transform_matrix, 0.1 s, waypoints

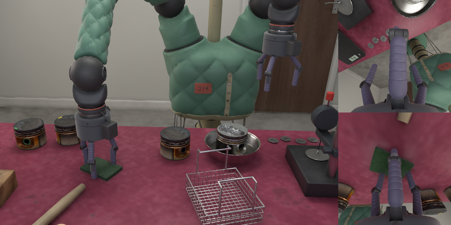R 650 -330 10, 0 1 -100, 50 -87 -1, 66. L 458 132 169, 0 0 -100, 0 -100 0, 102. Camera 1347 -115 475, -91 -5 -41, -5 100 0
right matrix: 0.868 0.496 -0.004 0.650 0.496 -0.868 0.006 -0.330 -0.001 -0.008 -1.000 0.010; gripper: 0.066
left matrix: 1.000 0.000 0.004 0.458 0.000 -1.000 -0.001 0.132 0.004 0.001 -1.000 0.169; gripper: 0.102

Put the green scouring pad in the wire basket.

right matrix: 0.865 0.502 0.005 0.609 0.502 -0.865 -0.002 -0.296 0.003 0.004 -1.000 0.010
left matrix: 1.000 0.000 -0.001 0.458 0.000 -1.000 0.001 0.132 -0.001 -0.001 -1.000 0.169
